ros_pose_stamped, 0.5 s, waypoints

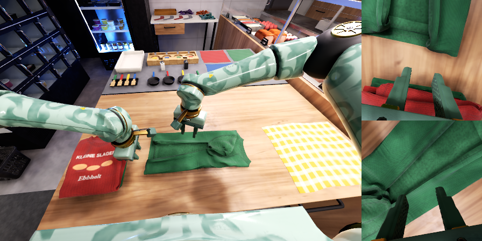R 417 -58 924, -7 0 -100, 42 91 -3, 40. L 357 155 899, 7 0 -100, -99 9 -7, 30. Base. Head -4 52. Camera 148 -5 1351, 62 -4 -78, -7 -100 0
right_pose: {position: {x: 0.4172, y: -0.0581, z: 0.9239}, orientation: {x: -0.216, y: -0.976, z: 0.006, w: 0.035}}
right_gripper: {position: 0.0398}
left_pose: {position: {x: 0.3572, y: 0.1545, z: 0.8986}, orientation: {x: -0.673, y: 0.739, z: -0.024, w: 0.025}}
left_gripper: {position: 0.0302}
base: {forward: 0.0000, left: 0.0000, turn_left: 0.000}
head: {pan: -0.071, tilt: 0.901}

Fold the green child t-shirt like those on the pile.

right_pose: {position: {x: 0.4454, y: -0.0350, z: 0.9227}, orientation: {x: -0.182, y: -0.983, z: -0.007, w: 0.025}}
right_gripper: {position: 0.0428}
left_pose: {position: {x: 0.3437, y: 0.1490, z: 0.8976}, orientation: {x: -0.761, y: 0.648, z: -0.014, w: 0.022}}
left_gripper: {position: 0.0332}
base: {forward: 0.0001, left: -0.0001, turn_left: 0.000}
